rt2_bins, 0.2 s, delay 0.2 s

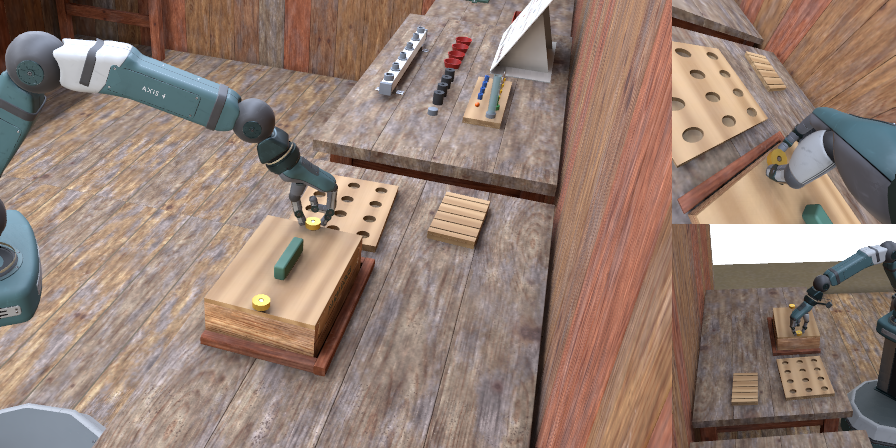R 651 -190 102, 0 0 -100, 94 -33 0, 13, tips 16 27 124, 16 66 125, 6 44 70. Base. Camera 197 -1298 858, 35 77 -54, 92 -38 6

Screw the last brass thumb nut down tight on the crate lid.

0 128 128 128 128 128 128 205 119 130 128 136 126 128 128 128 128 128 128 128
